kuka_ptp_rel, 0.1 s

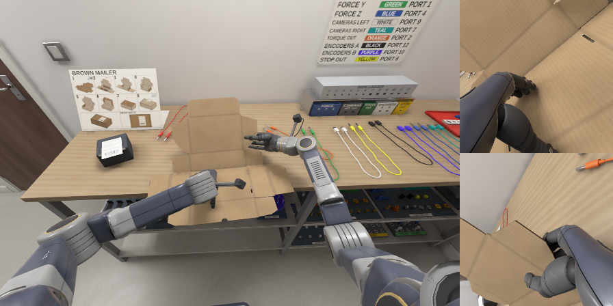R joints 27 45 -31 55 83 -54 47, 691 -133 995, 19 98 -2, 84 -17 -52, 28, tips 15 30 124, 21 75 126, 4 71 126, -13 70 122, -28 68 109. L joints 23 55 -87 96 18 -82 70, 508 22 895, 6 0 -100, -100 1 -6, 96, tips 15 12 123, 21 -106 124, 3 -105 126, -13 -107 122, -28 -104 102. Torso joints 605. Base. Head -5 44. Camera 114 -8 1470, 72 -6 -70, -9 -100 0

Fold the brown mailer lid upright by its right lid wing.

R: PTP_REL {A1 0.52, A2 -0.93, A3 0.57, A4 1.16, A5 1.18, A6 -0.78, A7 -4.30}
R: GRIP(23.6)
R: SET_thumb({thumb_x 0.1, thumb_y 1.2, thumb_z 0.0})
